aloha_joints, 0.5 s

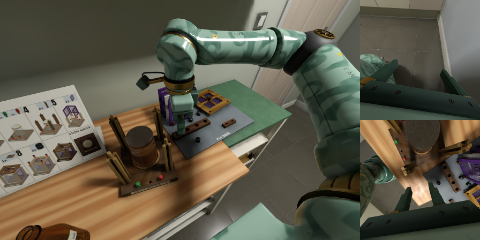R joints 110 44 -89 120 -116 115 -34, 405 -163 1057, -1 0 -100, 95 -30 -1, 43. L joints -5 25 -55 40 70 -64 17, -97 336 468, -71 -1 -71, 12 98 -13, 110. Torso joints 311. Base. Head -27 44. Camera 150 -37 1351, 64 -32 -70, -45 -89 0
[-0.087, 0.444, -0.955, 0.696, 1.221, -1.111, 0.298, 1.00, 1.917, 0.761, -1.552, 2.094, -2.019, 1.999, -0.587, 0.39, 0.311, 0.000, 0.000, 0.000, -0.465, 0.773]

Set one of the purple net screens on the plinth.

[-0.087, 0.444, -0.955, 0.696, 1.221, -1.110, 0.298, 1.00, 1.942, 0.862, -1.574, 2.073, -2.027, 2.028, -0.611, 0.39, 0.311, 0.000, 0.000, 0.000, -0.464, 0.772]
